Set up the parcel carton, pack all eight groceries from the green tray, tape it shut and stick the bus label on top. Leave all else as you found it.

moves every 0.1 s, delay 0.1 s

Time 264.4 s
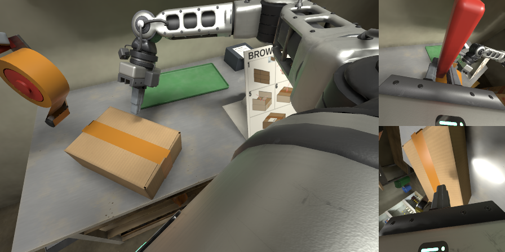C553 R464591332474583451541556572000e549535347 L413541330537548580592468477022e389534216 E457553

R517482508502514497500 L463514454483472489500
R516482509501514496500e513495497 L463515454485471487500e497487459
R516482509501514496500e521488495 L463515453486471486500e498492477
R517483509502515497500e512488497 L463516452487471486500e502494463
R517482509502515497500e521491493 L463517451488471485500e504495464
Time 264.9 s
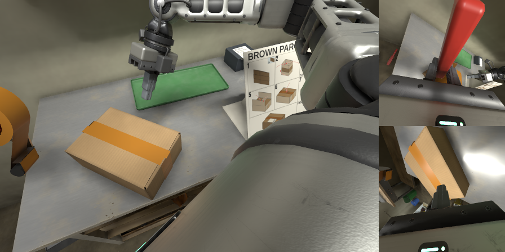C553 R473581337468587462563550560000e562530345 L393549305507567574579451536022e386528193 E457553

R517482509501514497500 L464516452489471484500e505498468
R517483509501514496500 L465518452490471484500e506501471
R516483509502514496500 L465519452491471484500e508500471
R516483508502514497500 L466518451491471483500
R516483508501515497500 L467517451492471483500
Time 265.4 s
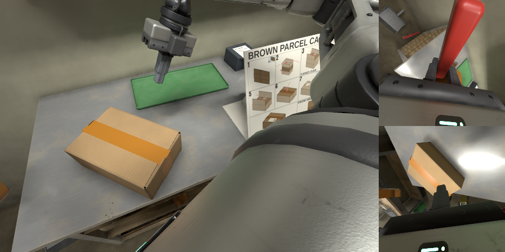C553 R483571342464590474580544542000e573526341 L373559278491580559531446578022e389526175 E457553

R516483509501515496500 L467518452493471483500
R516483509502514496500 L467519451495471483500
R516483509502514496500 L468519451495471483500
R516484509501515497500 L469518452496471483500
R516484510501515497500 L469519452497471483500
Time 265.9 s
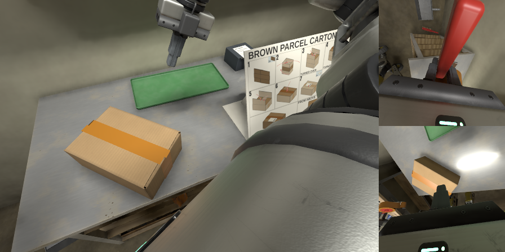C553 R491561347465593487591537519000e580524337 L355569251490590542468457584022e394528164 E457553

R516484510502514496500 L470519452498471483500
R516484509502514496500 L470519452499471483500
R516484509501515496500 L470518453501471483500
R516484510501515496500 L471518454502471483500
R516485510501514497500 L472518455503472484500
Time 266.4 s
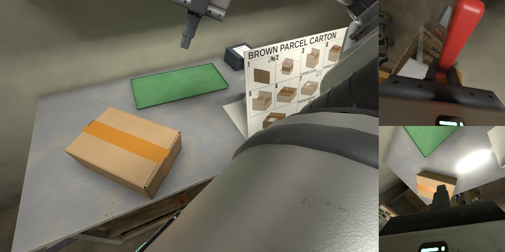C553 R500552352469595499595531493000e583523335 L338580225499593536417479552022e396529160 E457553

R515486509501513497500 L474517458504473485500
R512489507501511497500 L480512467504479489500
R508493504501507498500 L487507478503486493500
R504497502500503499500 L494503490502493497500
hold
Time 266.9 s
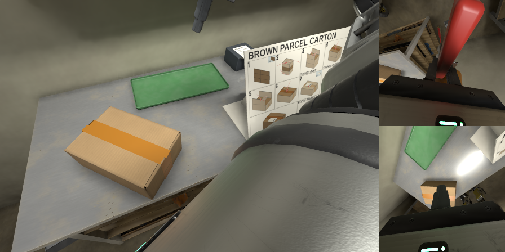C553 R507546357475596507593526473000e584522334 L326589205505591542401500511022e394532165 E457553

L500498501
R500500500500500500500
L500498500502500501500
B500500495
B500500486
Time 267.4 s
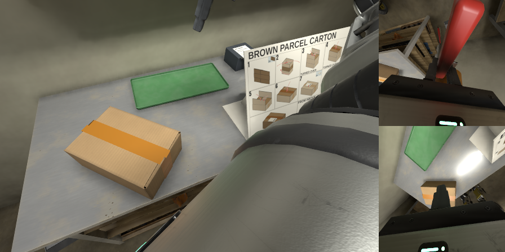C553 R507546357475597507592526472000e584522334 L326589204504590542400500509022e394532165 E457553

B501500476
R502500501 L500498502 B501500467
B501500458
B501500450
L501498501 B501500443
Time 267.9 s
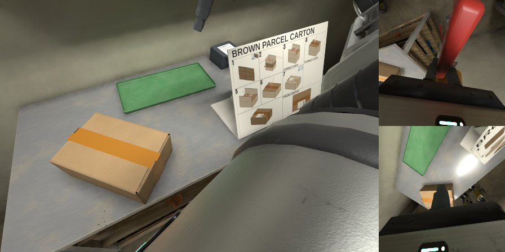C553 R507546357475597507592526472000e584522334 L326589205504590543400500509022e394532165 E457553

R501500500 B502500436
L500498501 B502500431
B502500426
B502500423
B502500421
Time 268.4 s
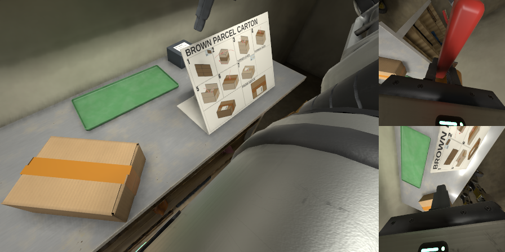C553 R508545357475597507592526472000e585522334 L326589205504590543400500509022e394532165 E457553

L500498501 B502499421
B502499421
R501501500 B501500422
B501500425
B502500430
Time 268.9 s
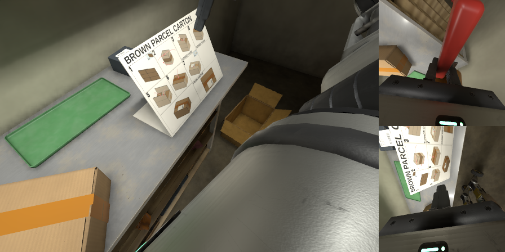C553 R508546357475597507592526472000e585522334 L325589205504590542400500509022e393532165 E457553

B502500435
L500499500 B501500441
L501498499 B501500448
L501498498 B501500456
R499500500 B501500464
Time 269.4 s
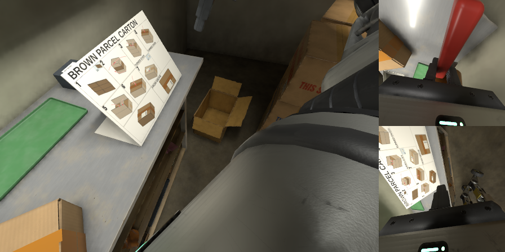C553 R508546357475597507592526472000e585522334 L326589205504590542400500509022e393532165 E457553

L500499499 B501500473
L500498499 B501500483
R499499500 L500498498
hold
L500498499502500500500
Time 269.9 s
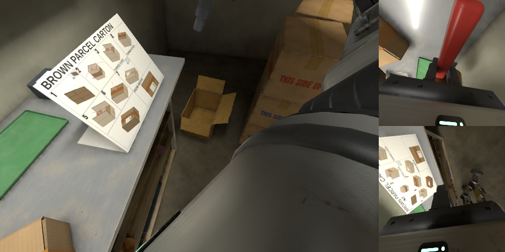C553 R507546357475597507592526472000e584522334 L326589204504590542400500509022e394532165 E457553

R501500500
hold
hold
hold
L500499500
R500504500e500504500 L500502500e500504500
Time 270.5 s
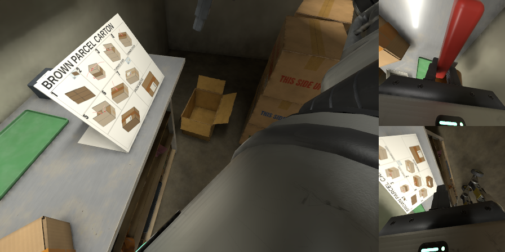C553 R507545357475597507592526472000e584522334 L326589204504590543400500509022e394532165 E457553

R500511500e500511500 L500510500e500511499
R501519500e500519500 L501518500e500518499
R501524500e501522499 L500523500e500521500
R500524500e501520499 L500521500e500520500
R500521500e501519500 L500519500e500520500
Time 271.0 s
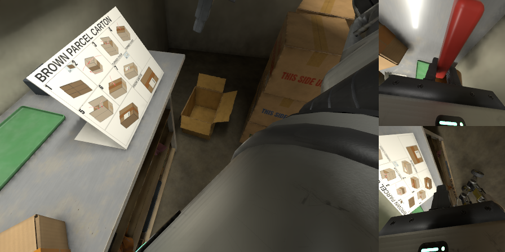C553 R507547357475597507592526472000e585522334 L326590204504590543400500509022e394533165 E457553

R501517500e500517500 L500515500e500517499
R501517500e500516500 L501515499e500516498
R500516501e500517500 L501515499e500517498
R500516500e499517500 L500514500e500517499
R501511500e498516501 L500508501e500515499
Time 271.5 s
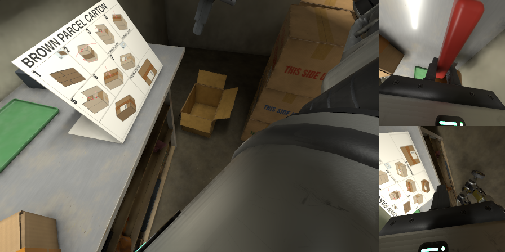C553 R507548357475597507592526472000e585523334 L326591204504590543400500509022e394533165 E457553

hold
hold
hold
hold
hold
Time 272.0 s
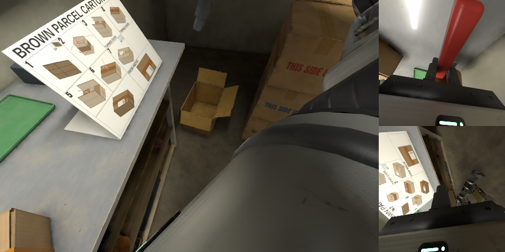C553 R507546357475597507592526472000e584522334 L326589204504590543400500509022e394533165 E457553

R500500500 E505499
E522498
E548495
E579492
E609489
E633487
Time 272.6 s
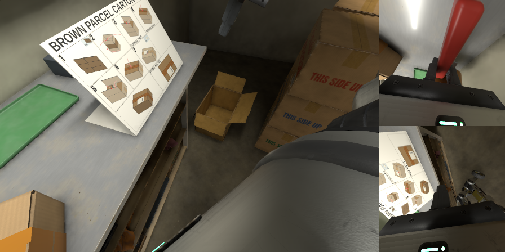C552 R528546354477597511586526457000e600522319 L323589234511590542403500526022e384533184 E467552

E650485
E659484
E660484
E652485
E636486
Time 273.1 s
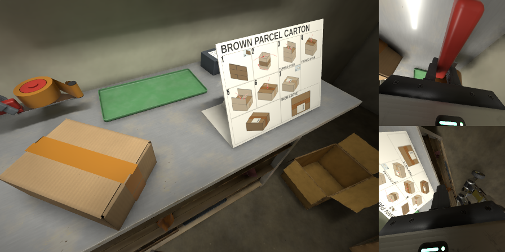C547 R607547299492597525530526408000e632524223 L378591361538590521451500587022e385534283 E512548

E612489
L500499500 E583492
E550495
hold
hold
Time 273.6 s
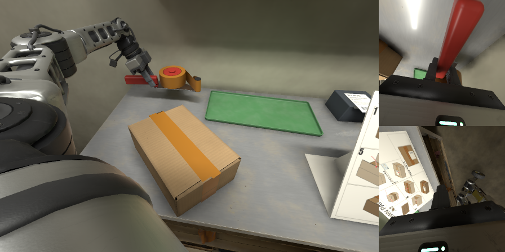C544 R627548230507597525474526407000e606525152 L470592408543590497507500600022e433535339 E546544

hold
hold
hold
hold
L497516499500499499500
L495532499
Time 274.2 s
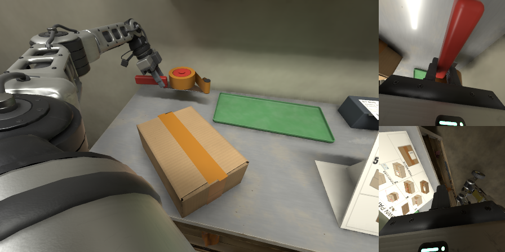C544 R627549226508597525471526408000e603525149 L476593409543590496510500599022e436535341 E548544

L496533500
L498524500
L500517499
L500512500
L500507500
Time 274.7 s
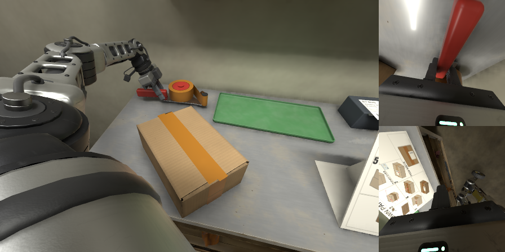C544 R627549226508597525471526408000e603525149 L474608409543590496509500600022e439541342 E548544

L500504500500500500532
L500501500
hold
hold
hold
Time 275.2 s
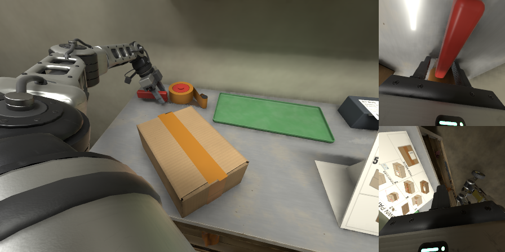C544 R627549226508597525471526408000e603525149 L474610409543590496509500600054e440542342 E548544

hold
L499499500
L497494500
L494487500
L489477501
L486470502
L488474501
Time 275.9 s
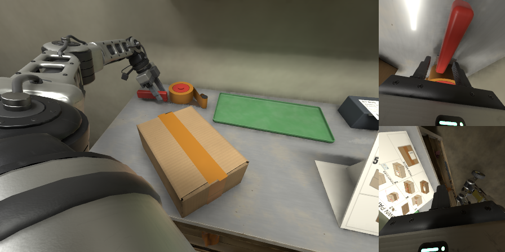C544 R627549226508597525471526408000e603525149 L471604409543590496509500600054e437539341 E548544

L492483500
L496492500
hold
hold
L500500500
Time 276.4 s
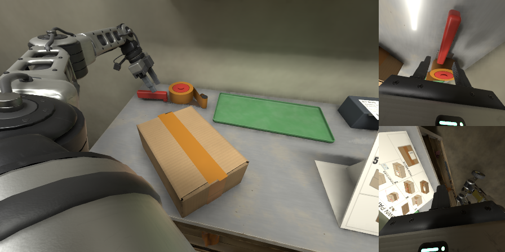C544 R627549226508597525471526408000e603525149 L468596409543590496509500600054e435537341 E548544

L501499499501500501476
L504492493501504502500
L508484484502509503500
L516472472505515504500
L522462461506520505500
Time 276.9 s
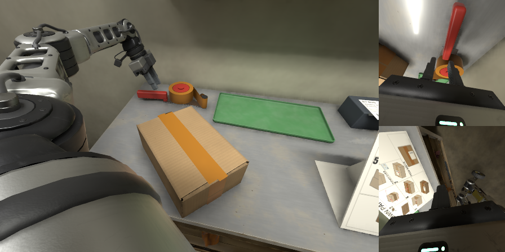C544 R627549226508597525471526408000e603525149 L470591404539592494519498598030e431535339 E548544

L524456457507522506500
L525455457508523506500
L525455457508524505500
L526456457508524504500
L526456457509524503500
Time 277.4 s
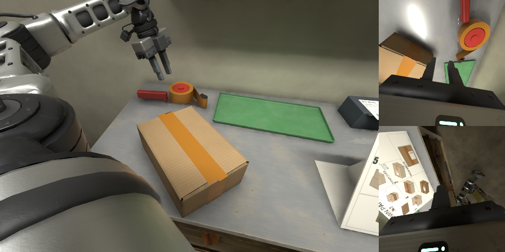C544 R627549226508597525471526408000e603525149 L484567381527596495558488581030e421530332 E548544

L526455457509524502500
L527455457509523502500
L528455457509523501500
L528455458509524500500
L526457460508523499500e527486514
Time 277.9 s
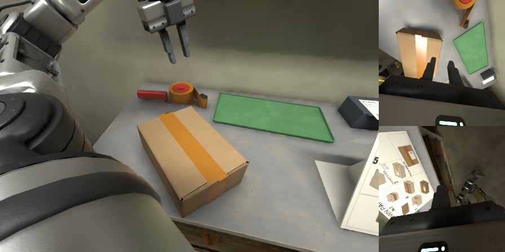C544 R627549226508597525471526408000e603525149 L498542358523597503587478545030e426528336 E548544

L521467468506518499500
L514478479504512499500
L507490490501506499500
L502497497
hold
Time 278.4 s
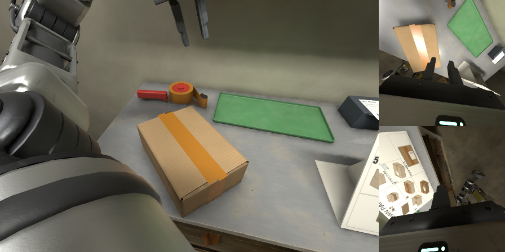C544 R627548226508597525471526408000e603525149 L506529346525597506594474521030e436522341 E548544

hold
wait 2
B500500499
B499500497
B499500495
B498500494
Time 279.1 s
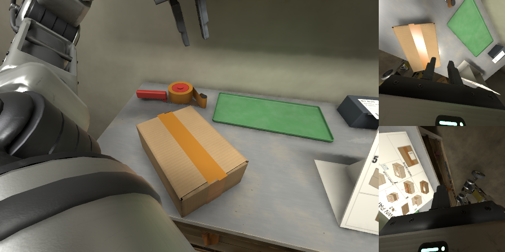C544 R627548226508597525471526408000e603525149 L506529346525597506594474521030e436522341 E548544

B498500492
B498500490
B497500488
B497500487
B497500486
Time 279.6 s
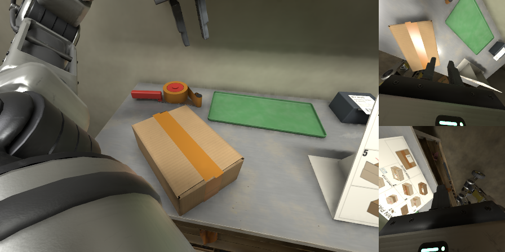C544 R627548226508597525471526408000e604525150 L506530346525597506594474521030e436522341 E548544

B496500485
B496500484
L500499499 B496500484
B496500483
B496500483
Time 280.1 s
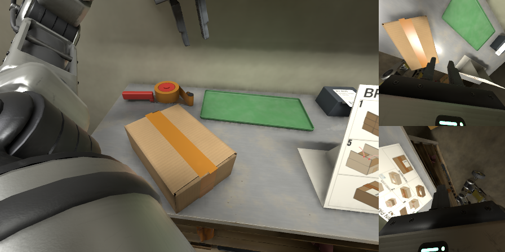C544 R627548226508597525471526408000e604525150 L506529346525597506594474521030e436522341 E548544

B496500483
B496500483
B496500483
B496500484
B496500485
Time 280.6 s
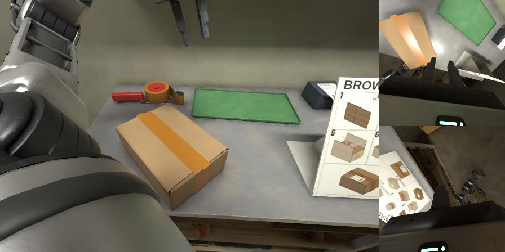C544 R627548226508597525471526408000e604525150 L506529346525597506594474521030e436522341 E548544

B497500486
B497500488
B497500489
B498500491
B498500492
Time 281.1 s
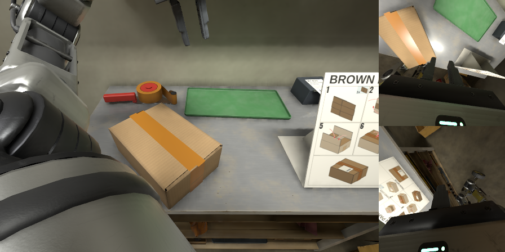C544 R627548226508597525471526408000e604525150 L506529346525597506594474521030e436522341 E548544

B499500494
B499500496
hold
B500500499
B500500498
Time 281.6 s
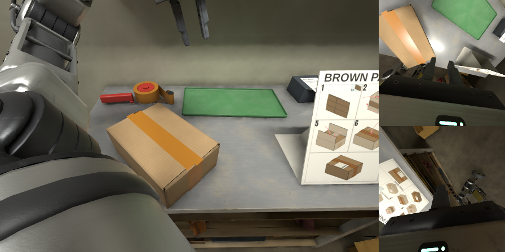C544 R627548226508597525471526408000e603525149 L506529346525597506594474521030e437522341 E548544

B499500495
B498500493
B497500491
B497500489
B497500487
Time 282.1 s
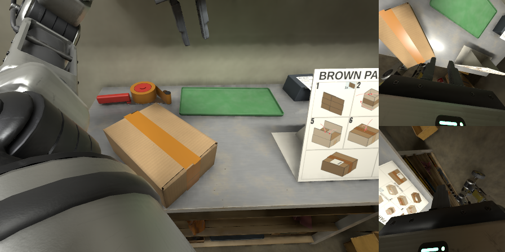C544 R627548226508597525471526408000e604525150 L506529346525597506594474521030e436522341 E548544

B497500486
B496500485
B496501484
B496501483
B496500483
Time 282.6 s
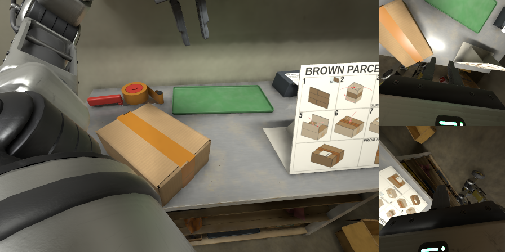C544 R627548226508597525471526408000e604525150 L506529346525597506594474521030e436522341 E548544

B496500484
B496500484
B497500485
B497500486
B497500487
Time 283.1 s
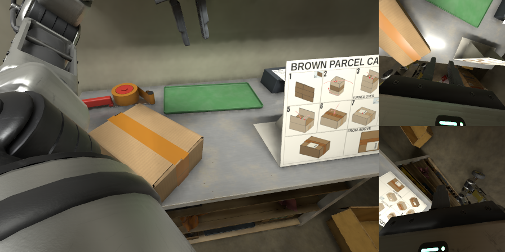C544 R627548226508597525471526408000e604525150 L506529346525597506594474521030e436522341 E548544

B497500489
B498500491
B498500493
B499500495
hold
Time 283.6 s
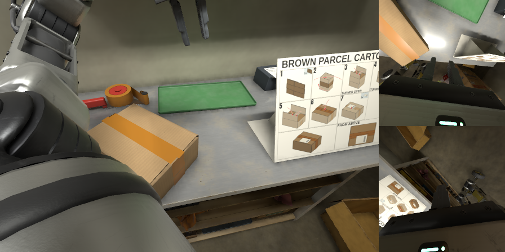C544 R627548226508597525471526408000e603525149 L506529346525597506594474521030e436522341 E548544

B499500495
B496500484
B492500468
R500500498 B489500454
R500500498 L501500499 B486501443
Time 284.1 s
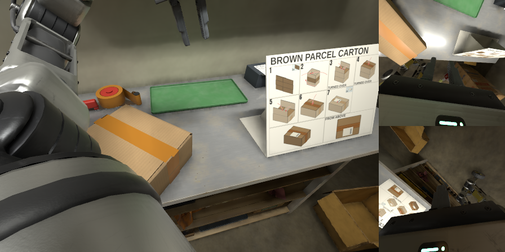C544 R627548226508597525471526408000e605525152 L506529346525597505594474521030e435522340 E548544

L501500500 B484501435
B483501431
R500500499 B483501430
B484501434
L500500500 B486501441
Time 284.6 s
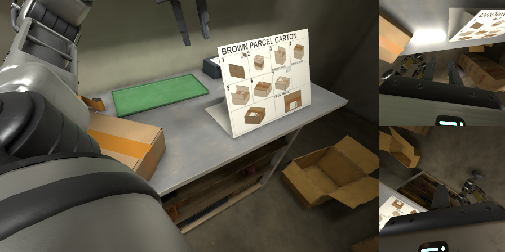C544 R627548225508597525471526408000e606525152 L506529346525597506594474521030e434522340 E548544

B489501452
R500500501 B492500466
R500500502 L499500501 B496500481
B501500494
R500500502 L499500501 B508500499
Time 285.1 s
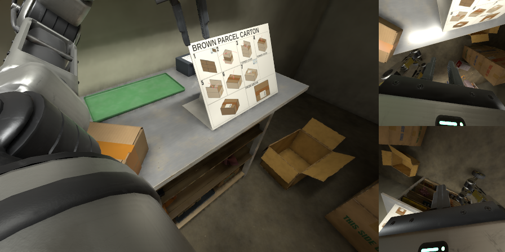C544 R627548226508596525471526408000e603525149 L506529346525597506594474521030e437522341 E548544

B518500498
L501501500 B528500496
B537500494
B545500493
B552499491
